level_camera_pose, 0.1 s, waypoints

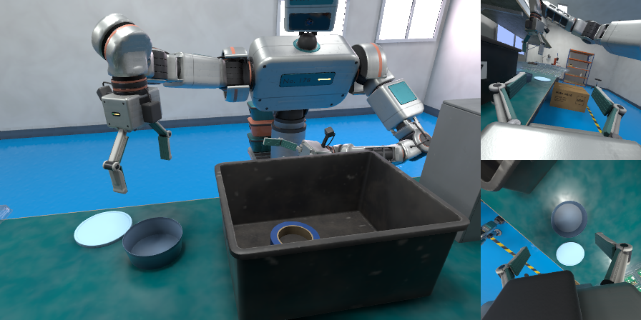R -208 306 559, 0 100 0, -35 0 -94, 144. L 92 376 829, -95 -21 -25, -25 0 97, 144. Camera 487, -1 44 90, 100 1 0
R448576390500600500465500406144 L523594457405479475475500597144

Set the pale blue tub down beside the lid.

done
